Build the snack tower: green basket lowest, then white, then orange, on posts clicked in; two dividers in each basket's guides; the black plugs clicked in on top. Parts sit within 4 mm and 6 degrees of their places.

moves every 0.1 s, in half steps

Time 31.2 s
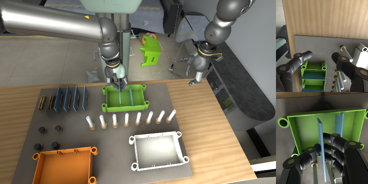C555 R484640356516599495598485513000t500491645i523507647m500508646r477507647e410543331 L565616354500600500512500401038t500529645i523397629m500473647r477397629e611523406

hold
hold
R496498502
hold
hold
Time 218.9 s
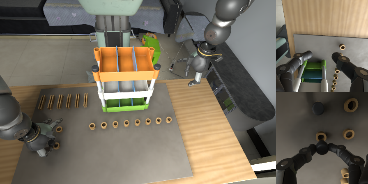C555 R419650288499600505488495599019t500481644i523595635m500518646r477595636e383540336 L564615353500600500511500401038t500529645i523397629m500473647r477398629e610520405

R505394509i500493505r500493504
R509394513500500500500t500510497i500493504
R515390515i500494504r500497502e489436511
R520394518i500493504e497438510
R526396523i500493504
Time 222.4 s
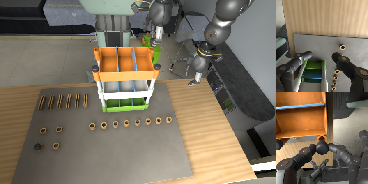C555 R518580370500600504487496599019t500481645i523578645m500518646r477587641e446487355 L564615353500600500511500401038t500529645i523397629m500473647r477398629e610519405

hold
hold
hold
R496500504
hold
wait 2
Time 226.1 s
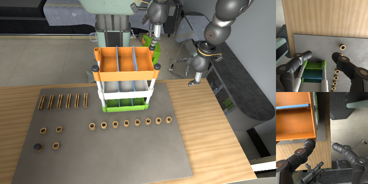C555 R517584378499600502488498599038t500473643i523603629m500528646r477603629e449489355 L564615353500600500511500401038t500529645i523397629m500473647r477398629e610519405

R492486501t500493503
R483456492t500493503e475476506
R459440472t500498501e446466499
R432446455t500502499e423470486
R415468442e414484478
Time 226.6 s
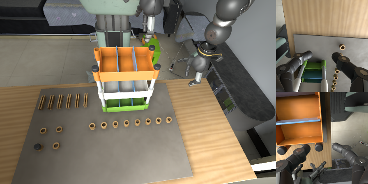C555 R507573370499600504487496599043t500468646i523602629m500528646r477603629e438484355 L565615353500600500511500401038t500529645i523397629m500473647r477398629e610519405

R408488433e410494477
R412504433
R412510433
R414516435500500500500
R412518435
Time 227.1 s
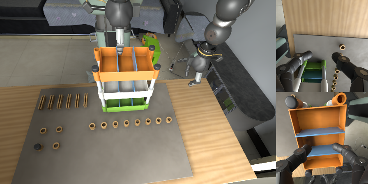C555 R484575351499600505487495599041t500470645i523602629m500528646r477603629e413485349 L565615353500600500511500401038t500529645i523397629m500473647r477398629e610519405

R410522435
R412524437e433502506
R412526435e438492516
R414526435e441502512
R416530438500502500500e443518503
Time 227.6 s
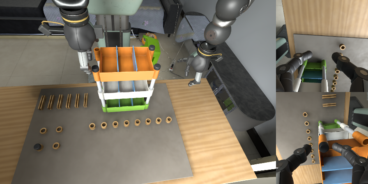C555 R462582334499600505487495599041t500470645i523602629m500528646r477603629e393486350 L564615353500600500511500401038t500529645i523397629m500473647r477398629e610519405

R414532435e448524499
R414534437e454524500
R416538438e454534496
R419542440498500500500
R419546440
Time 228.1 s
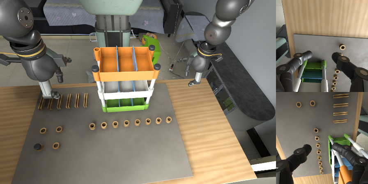C555 R438593315499600505488495599041t500470645i523602629m500528646r477603629e380495350 L564615353500600500511500401038t500529645i523397629m500473647r477398629e610519405

R419550442
R421554444500500500500
R425560445
R429566447e482558482
R433574449e482568480
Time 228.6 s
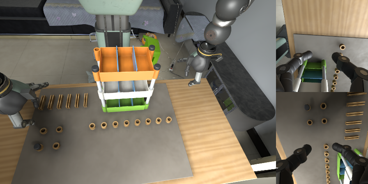C555 R418610299499600506488494599041t500470645i523602629m500528646r477603629e373506347 L564615353500600500511500401038t500529645i523397629m500473647r477398629e610519405

R438578454e486574481
R444586458e494572481
R453590465e500574482
R461598472e508576481
R468600477e510578483
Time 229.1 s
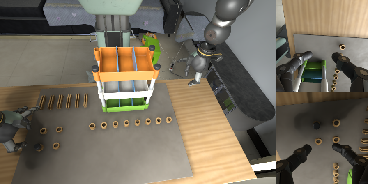C555 R405632289499600506488494599041t500470645i523602629m500528646r477603629e371526342 L564615353500600500511500401038t500529645i523397629m500473647r477398629e610519405

R477600484e512578483
R485598490
R492576497
R498544500
R500518502
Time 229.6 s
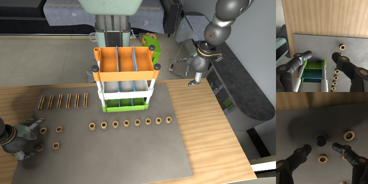C555 R401654286499600506488494599041t500470645i523602629m500528646r477603629e375541339 L564615353500600500511500401038t500529645i523397629m500473647r477398629e610519405

R500504502
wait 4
R500498502
hold
hold
R500514500t500503500m500497500
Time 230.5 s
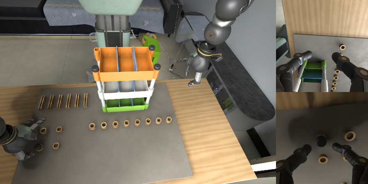C555 R402655286499600505488495599041t500470645i523602629m500528646r477603629e375542339 L564615353500600500511500401038t500529645i523397629m500473647r477398629e610519405

R500530500t500505500m500495500
R500532502
R500524502t500505500m500495500
R500514502t500505500m500495500
R500506502t500505500m500495500
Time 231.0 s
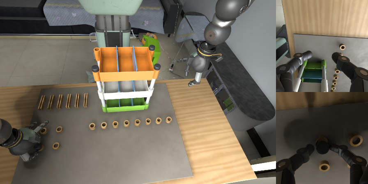C555 R402662286499600505488495599027t500476645i523602629m500521646r477603629e378546339 L564615353500600500511500401038t500529645i523397629m500473647r477398629e610519405

Rt500505500m500495500
Rt500505500m500495500
Rt500505500m500498500
Rt500502499m500496498r500499501
R498492502t500505498i500496504m500489496r500496504
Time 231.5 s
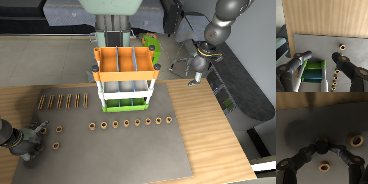C555 R402662286499600505488495599021t500480645i523602629m500519647r477602629e378547339 L564615353500600500511500401038t500529645i523397629m500473647r477398629e610519405

R498486502t500509496i500494505m500483493r500494505
R500478504i500494505r500494505
R500470504t500510496i500494505m500484494r500494505
R505446509i500494505r500494505
R513422515i500493505r500493505
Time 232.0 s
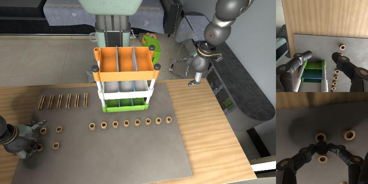C555 R403652287499600505488495599019t500481644i523594637m500517646r477594637e375542340 L564615353500600500511500401038t500529645i523397629m500473647r477398629e610519405

R521408530
R530410543
R539414552i500496503r500496502e476450516
R543420558i500495503r500495503e483454514
R548422561e485458515
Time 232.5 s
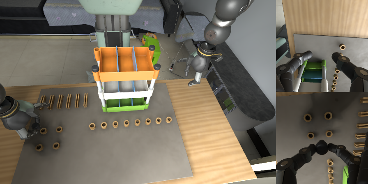C555 R412629299499600504488496599019t500481644i523586642m500517646r477586641e366528345 L564615353500600500511500401038t500529645i523397629m500473647r477398629e610519405

R550428563i500499500r500495503e491462511
R552430567i500499500e499448510
R552432569500500500500i500498501r500498501e507444509
R554434569i500496502e515442508
R555436572e518448506
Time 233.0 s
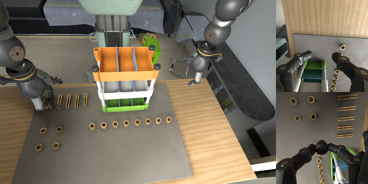C555 R426611317499600503488497599019t500481644i523583643m500517646r477582644e366514348 L564615353500600500511500401038t500529645i523397629m500473647r477398629e610519405

R555440572i500497501r500499500e524444504
R555442572e527440507
R557440574i500497501r500498501e530448505
R557442574i500497501r500497501e528462503
R557444572e532462501
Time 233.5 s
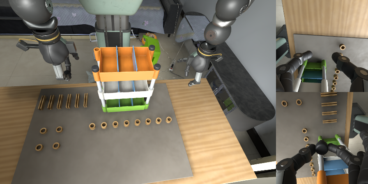C555 R440596335499600503488497599019t500481644i523579645m500517646r477580644e373500350 L564615353500600500511500401038t500529645i523397629m500473647r477398629e610519405

R557444574
R557444574500498498500
R557448574
R559452576
R557460574
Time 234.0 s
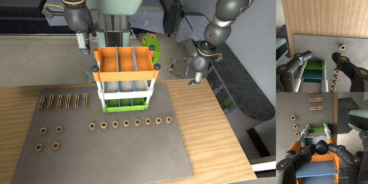C555 R458581357499600503487497599019t500481644i523578645m500517646r477578645e384490351 L564615353500600500511500401038t500529645i523397629m500473647r477398629e610519405

R541482556e546478500
R525500533
R510504517
R499502506
hold
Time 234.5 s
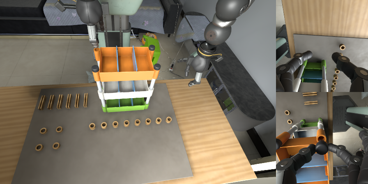C555 R463581363500600504487496599019t500481644i523578645m500517646r477578645e391486351 L564615353500600500511500401038t500529645i523397629m500473647r477398629e610519405

hold
hold
hold
R500508502496500504500
R498518502493500505500
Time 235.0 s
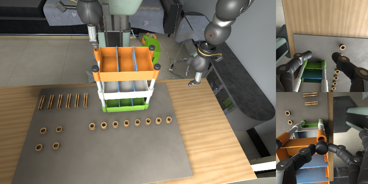C555 R463581363499600503487497599019t500481644i523578645m500517646r477578645e393486350 L564615353500600500511500401038t500529645i523397629m500473647r477398629e610519405

R498518504
R498512504
R498510502
R498508502
R498504502
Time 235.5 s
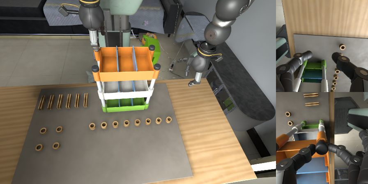C555 R463585363497600501487499599019t500481644i523578645m500517646r477578645e395488349 L564615353500600500511500401038t500529645i523397629m500473647r477398629e610519405

R498502502
R498500502
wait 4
R496500502
hold
hold
hold
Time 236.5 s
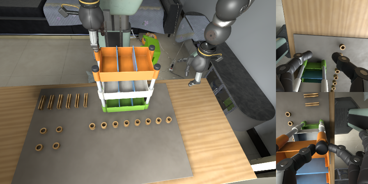C555 R463586363497600501487499599019t500481644i523578645m500517646r477578645e395488348 L565615353500600500511500401038t500529645i523397629m500473647r477398629e610519405

R498508504t500505499m500492498
R498518504t500499500m500499500
R496514502m500501500
hold
R498498502t500499500m500501500
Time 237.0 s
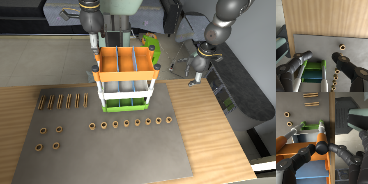C555 R463588363497600501487499599023t500479645i523578645m500519647r477578645e396489347 L565615353500600500511500401038t500529645i523397629m500473647r477398629e610519405

R498496504
R498488502t500495500i500502499m500505500r500502499
R498480504t500491500i500512494m500509500r500512493
R497470510502500500500t500492500i500517491m500508500r500517491
R494468520504500500500i500514492r500516490
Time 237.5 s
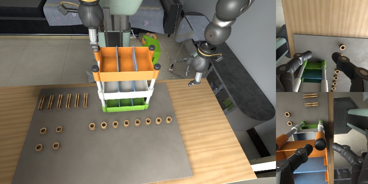C555 R463583365497600502487498599038t500472645i523590639m500527647r477592638e395487349 L565615353500600500511500401038t500529645i523397629m500473647r477398629e610519405

R493480533506500501500i500513491r500513491
R492496541508500501500i500510492r500505496
R493508527r500503497e504502498
R497516510r500504496
R498520502i500503497r500504496
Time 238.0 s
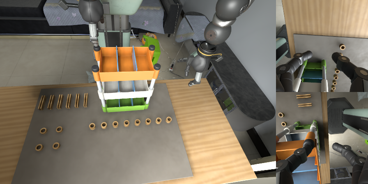C555 R462583371497600505487494599040t500471644i523600631m500528647r477598633e394487350 L564615353500600500511500401038t500529645i523397629m500473647r477398629e610519405

R496522500
R496520500t500498502
Rt500496503
Rt500494503
Rt500493504
R496514504t500490504m500501500
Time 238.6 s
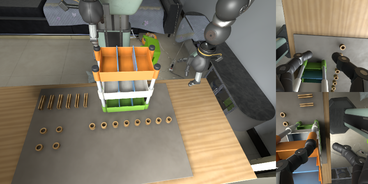C555 R462584370498600503487497599036t500474643i523600631m500528647r477602629e395487349 L564615353500600500511500401038t500529645i523397629m500473647r477398629e610519405

R492488501t500485504m500505500
R483460492504500500500t500480503m500508500
R463442470t500486501m500508500
R440442452498500498500t500496499e419486544
R429456441496500498500t500502499e418482556
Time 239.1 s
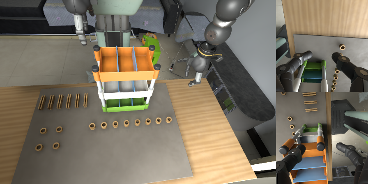C555 R453572361498600503487496599061t500458646i523600631m500537647r477602629e382484356 L565615353500600500511500401038t500529645i523397629m500473647r477398629e610519405

R426468437496500498500e430478563
R426474435496500498500t500502499e438486556
R430482435e449494545
R445496448496502500500e471496533
R461508466e482500518
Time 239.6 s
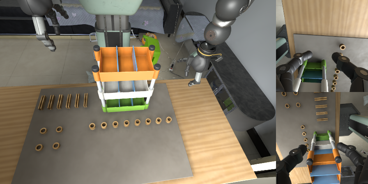C555 R436568346500600501488499599059t500460645i523600631m500537647r477602629e366482370 L564615353500600500511500401038t500529645i523397629m500473647r477398629e610519405

R481508486496500502500
R494502497
hold
hold
hold
